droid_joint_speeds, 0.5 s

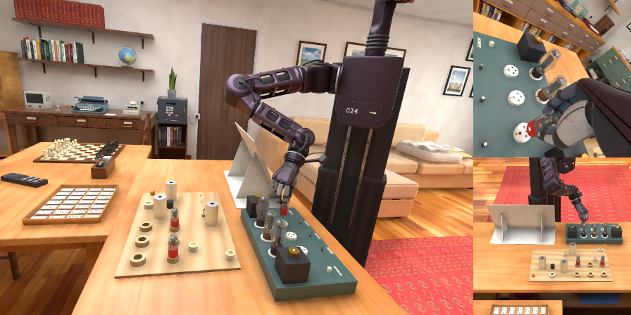R joints 79 46 -133 136 8 -82 122, 362 -158 926, 1 0 -100, 99 -13 1, 16, tips 13 24 104, 20 53 106, 4 52 105, -8 36 47, -19 36 43. Torso joints 790. Base. Camera 1074 27 1259, -85 -44 -28, -48 88 8

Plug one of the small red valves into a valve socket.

[-0.02, 0.00, 0.01, -0.01, 0.00, 0.00, -0.01, 0.99, 0.000, -0.002, 0.000, 0.000, 0.000, 0.000, 0.000, 0.002, 0.000, 0.000, 0.000, 0.000, 0.000, 0.000, 0.000, 0.001, 0.000, 0.000, 0.000]
